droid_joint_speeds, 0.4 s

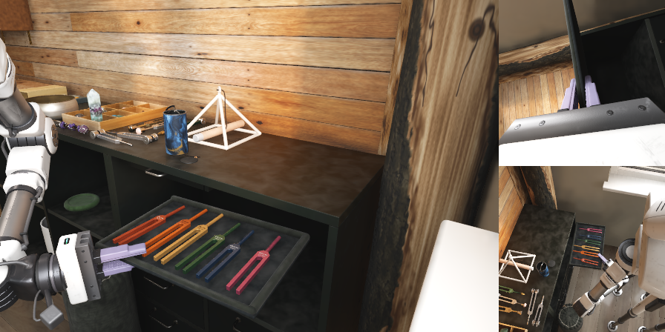R joints 130 -54 1 125 -89 94 -18, 377 -173 742, 80 -60 3, 3 -2 -100, 13. Torso joints 643. Camera 59 -617 1118, 77 51 -37, 56 -83 1

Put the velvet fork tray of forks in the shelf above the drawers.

[0.00, 0.10, -0.23, -0.66, -0.15, -0.15, -0.56, 1.00, 0.000]
